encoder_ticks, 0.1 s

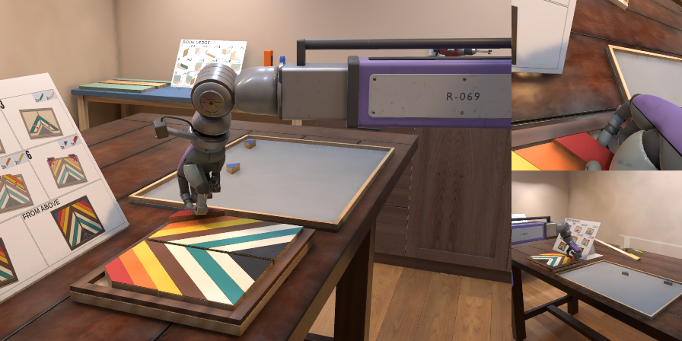R joints -12 89 78 -20 -77 63, 651 81 36, -15 19 -97, 65 -72 -24, 3, tips 18 30 105, 18 64 105, 7 33 70, -8 29 64, -17 31 56. Torso joints 680. Base. Camera 227 983 392, 32 -91 -27, -94 -33 1
1914,3057,78,1819,1175,2763,3,18,30,105,18,64,105,7,33,70,-8,29,64,-17,31,56,680,0,0,2048

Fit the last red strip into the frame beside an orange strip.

1914,3053,78,1818,1179,2765,0,18,38,99,19,55,101,7,32,71,-8,29,63,-17,31,58,680,0,0,2048
